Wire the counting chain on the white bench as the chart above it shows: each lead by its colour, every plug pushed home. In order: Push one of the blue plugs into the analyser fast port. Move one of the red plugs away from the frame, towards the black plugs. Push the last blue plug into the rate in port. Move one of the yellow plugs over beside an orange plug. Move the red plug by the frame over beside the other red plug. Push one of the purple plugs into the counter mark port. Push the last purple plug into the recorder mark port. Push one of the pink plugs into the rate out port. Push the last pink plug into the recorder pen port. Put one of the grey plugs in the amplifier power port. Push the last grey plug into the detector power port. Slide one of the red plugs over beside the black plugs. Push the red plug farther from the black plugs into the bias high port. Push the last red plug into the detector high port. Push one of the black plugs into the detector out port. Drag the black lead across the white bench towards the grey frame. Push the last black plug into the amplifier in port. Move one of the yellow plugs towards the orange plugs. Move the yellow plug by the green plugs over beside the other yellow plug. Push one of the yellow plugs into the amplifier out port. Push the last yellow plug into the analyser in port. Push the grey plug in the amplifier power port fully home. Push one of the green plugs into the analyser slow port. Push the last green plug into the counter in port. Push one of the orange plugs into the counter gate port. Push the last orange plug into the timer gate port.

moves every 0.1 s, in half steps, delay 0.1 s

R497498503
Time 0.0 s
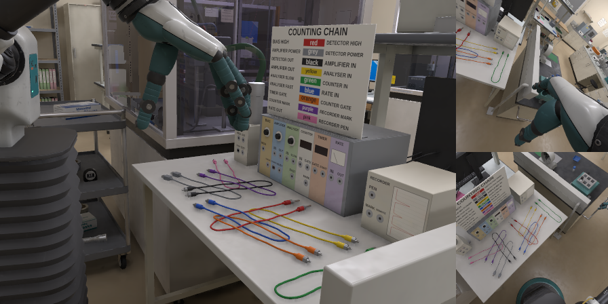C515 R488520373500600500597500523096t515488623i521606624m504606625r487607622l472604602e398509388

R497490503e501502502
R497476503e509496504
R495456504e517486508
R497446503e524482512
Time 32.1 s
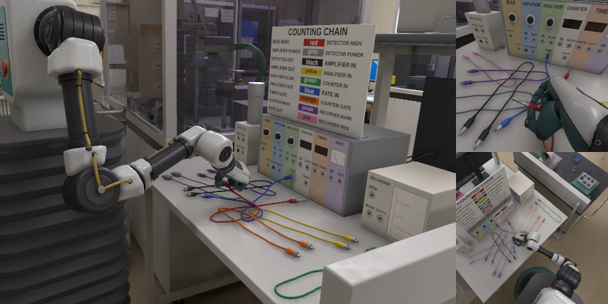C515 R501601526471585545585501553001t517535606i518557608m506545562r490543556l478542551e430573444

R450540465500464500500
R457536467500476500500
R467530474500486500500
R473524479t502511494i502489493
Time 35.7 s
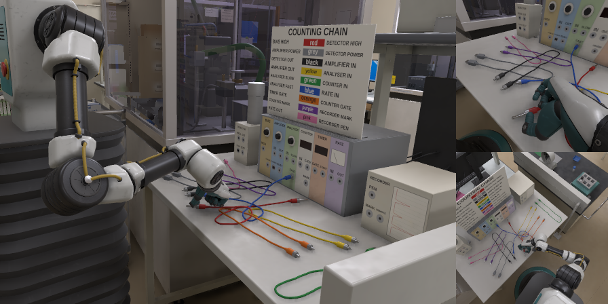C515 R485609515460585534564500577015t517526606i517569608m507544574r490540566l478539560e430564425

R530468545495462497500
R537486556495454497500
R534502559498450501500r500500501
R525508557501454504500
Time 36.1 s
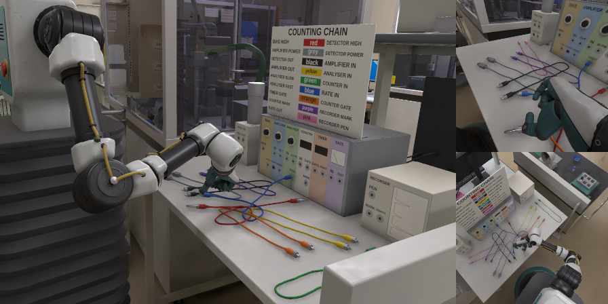C515 R490602523455587522545500590015t517526606i517568608m507544574r490540566l479539560e441568439

R513510544504466505500
R504506528503478503500
R499502511
R499498502500496500500
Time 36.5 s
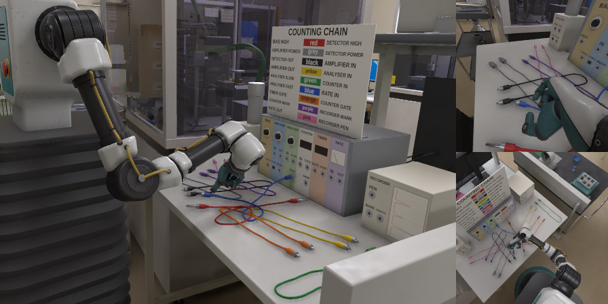C515 R494604531448585511520500598015t517526606i517568608m507544574r490540566l479539560e449571458

hold
hold
hold
hold
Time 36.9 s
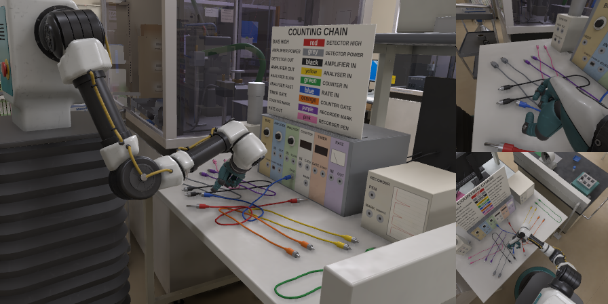C515 R494604532448585510518500598015t517526606i517568608m507544574r490540566l479539560e450571460

hold
R492504507
R484514511
R475526515500498500500
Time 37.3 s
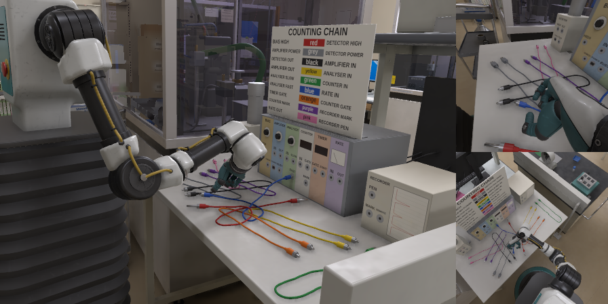C515 R493605532448585510519500598015t517526606i517568608m507544574r490540566l479539560e449572460

R474532518500496500500
R479532514
R488530510
R493522504
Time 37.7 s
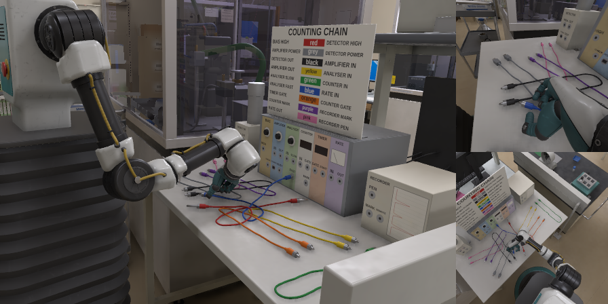C515 R489611535448585509517500599015t517526606i517568608m507544574r490540566l479539560e445574464

R496516501
Ri499501501
hold
Rt500505500i499497501
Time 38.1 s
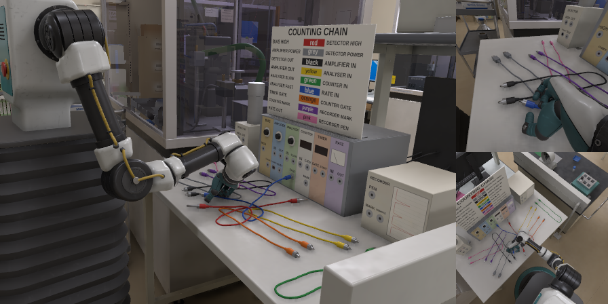C515 R489614536448585510517499599015t517526606i518568606m507544574r490540566l479539560e444574465

Ri500497501
Ri500497501
Ri499501501
Rt500501500i499502501
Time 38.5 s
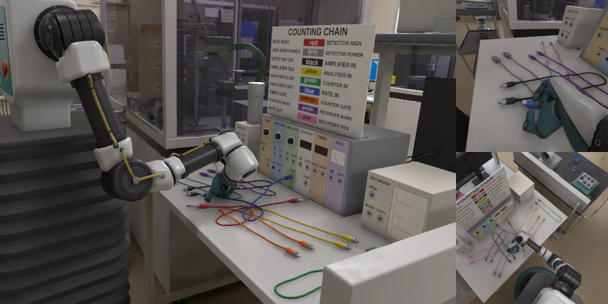C515 R489614536448585510517498599010t517530606i518566607m507544574r490540566l479539560e444574465

Rt500498500i499501501
Rt500501499i500496500m500500499r500500499l500500499
Rt500502500i500497501m500500501l500501500
Rt500504500i499501501
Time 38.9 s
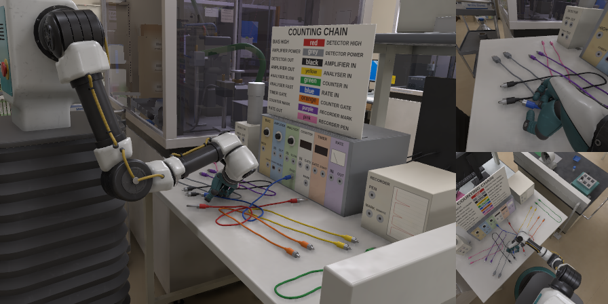C515 R488614536448585510517498599010t517530606i518567606m507544574r490540566l479539560e444574465

Rm500500501
Rr500500501
Rl500499500
Rt500501500
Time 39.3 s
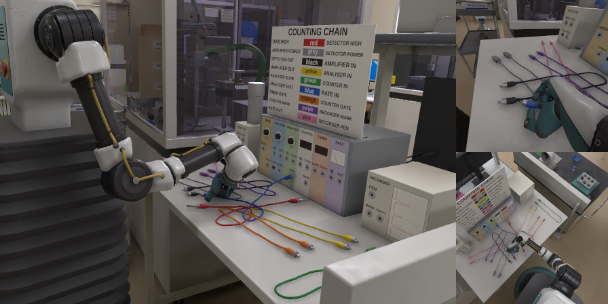C515 R488614536448585510517498599006t517534606i517567606m507543575r490540566l479540560e444574465

Rt501499499i500498500m500500499r500500499
Rt501505496i501493498m500500497r500500497l501500498
Rt500501500i500497501m499500500r499500500l501500500
Ri500502502m500500501r500500501
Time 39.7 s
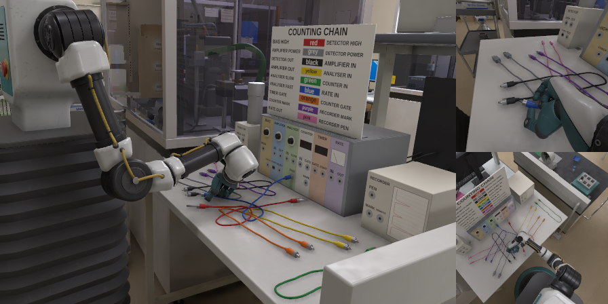C515 R488614536448585510517498599005t518535605i518566606m507544573r490540565l479539559e444574465

Ri499504502l500500501
Rt500500501
hold
Rt500499500i499501501
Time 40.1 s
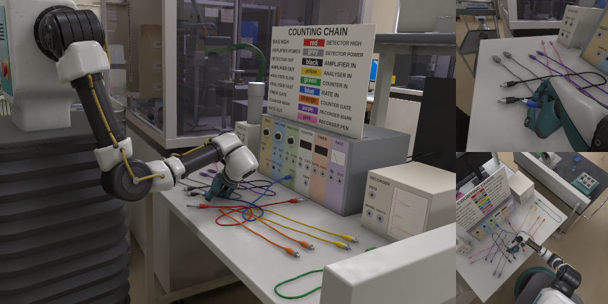C515 R488614536448585510517499599004t517536606i518567606m507543574r490540566l479539560e444574465

Rt500504497i500495499m500500498r500500498l500500499
Rt500501500i500497502m499500500r499500500l500501500
hold
Ri499503502m500500501r500500501l500500501
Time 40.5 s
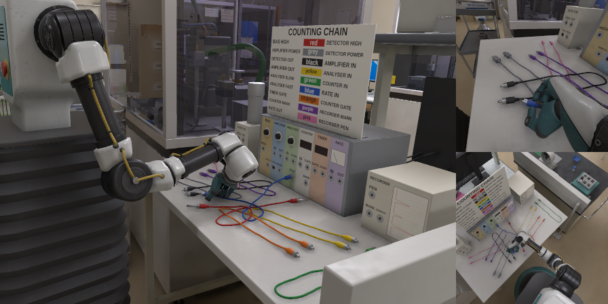C515 R488614536448585510517498599002t517537605i518565606m506543573r490540565l479539559e444574465

hold
hold
Rt500501500
Rt500500499i500498500l501500499
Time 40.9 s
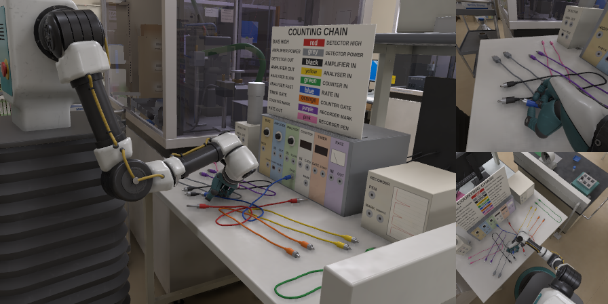C515 R488614536448585510517498599003t517537606i518566606m506543574r490540566l478539560e444574465

Rt501506496i501492498m500500497r500500497l501500497
Rt500501500i500497501m500500501r500501500l501500500
Rt500498502i499502502m500500501r500500501l500500501
Rt500500499i500497500m500500501r500500501l500500501
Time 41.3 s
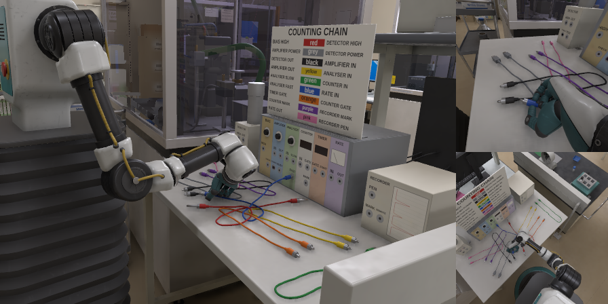C515 R489614536448585510517498599000t518539605i518564606m506543573r490540564l479539558e444574465

Rt501507495i501491497m500500497r500500497l500500498
Rt502513492i502486494
Rm500500497r500500497l501500497
Rm500500497r500500497l501501497
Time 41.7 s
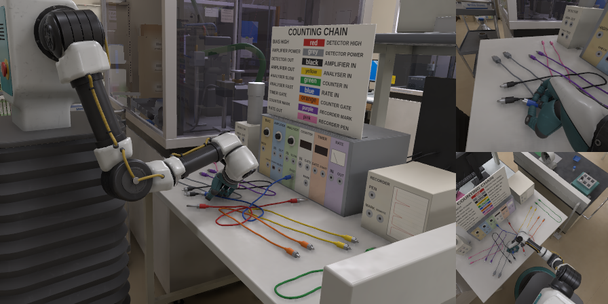C515 R488614536448585510517499599000t518539604i518563606m506543572r490540563l479539558e444574466

Rm500500497
Ri502487495m500500497r500500497l500500498
Rm500500497r500500497l500500498
hold
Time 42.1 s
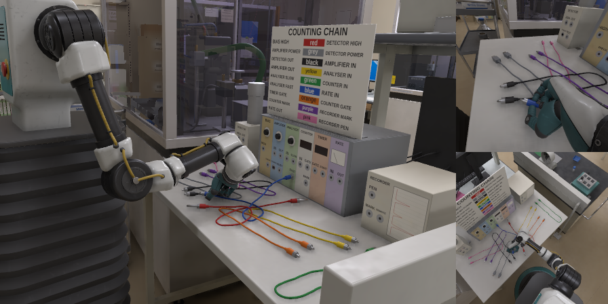C515 R488614536448585510517499599000t518539604i518563606m506543568r490540560l479540555e444574466

Rt501512493m500500497r500501498l500501498
hold
hold
Rm500501498r499501499l500501499
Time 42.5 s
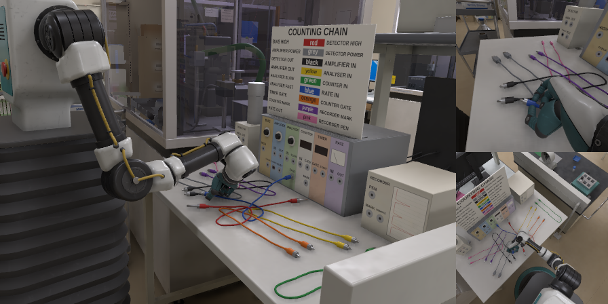C515 R489614536448585510517499599000t518539605i518563606m506543565r490541558l479541552e444574466

hold
hold
R497500497r500501499
R497492497t501511494i502488495m500501500
R501476496t501510494r500501499
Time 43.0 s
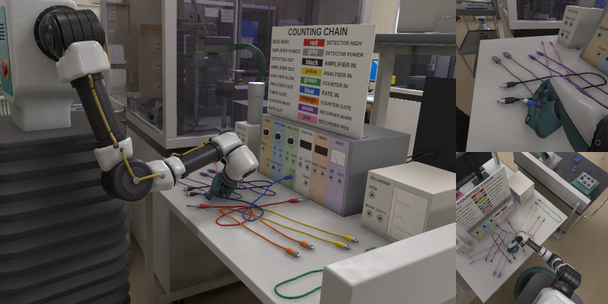C515 R488614536448585510517499599000t518539605i518563606m506544563r490542556l478542551e444574465

R503454497
R508428500t501508495i502490496l500500499
R511412501498500501500t500504498i501494498m500500499r500501499
R518408499495506504500t500503498i501496498
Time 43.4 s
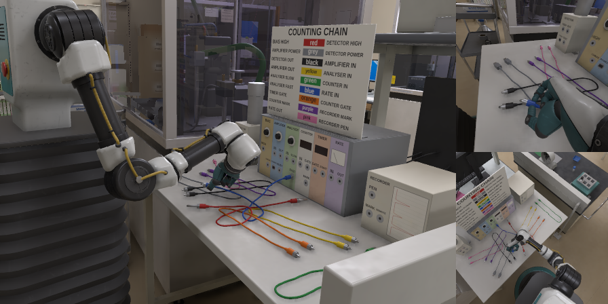C515 R490604535448585509517500599000t518539605i518562607m506545563r490543556l478542551e446573464

R526414497492514507500
R540428495486526508500
R551440496482536509500i500496499m500500501
R561454495480546510500
